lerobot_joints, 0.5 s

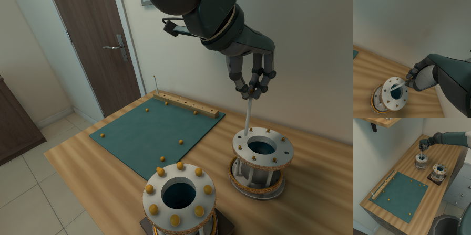R joints 17 29 90 17 -2, 698 -183 248, 11 -6 -99, 96 -26 12, 0, tips 16 38 124, 22 55 125, 4 51 125. Torso joints 619. Base. Camera 403 -362 425, 44 70 -57, 79 -61 -13
{"j1.pos": 17.2, "j2.pos": 29.3, "j3.pos": 89.7, "j4.pos": 17.2, "j5.pos": -2.3, "grip.pos": 0, "thumb_x.pos": 15.7, "thumb_y.pos": 38.0, "thumb_z.pos": 124.1, "index_x.pos": 21.6, "index_y.pos": 54.5, "index_z.pos": 124.9, "middle_x.pos": 4.2, "middle_y.pos": 51.4, "middle_z.pos": 125.2, "t1.pos": 619.3, "forward.pos": 0.0, "left.pos": 0.0, "turn_left.pos": 0.0}

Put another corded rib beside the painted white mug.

{"j1.pos": 16.0, "j2.pos": 29.8, "j3.pos": 91.2, "j4.pos": 15.7, "j5.pos": -2.5, "grip.pos": 0, "thumb_x.pos": 15.6, "thumb_y.pos": 38.9, "thumb_z.pos": 124.4, "index_x.pos": 21.4, "index_y.pos": 53.5, "index_z.pos": 125.4, "middle_x.pos": 4.1, "middle_y.pos": 51.2, "middle_z.pos": 125.3, "t1.pos": 619.3, "forward.pos": 0.1, "left.pos": 0.0, "turn_left.pos": 0.0}
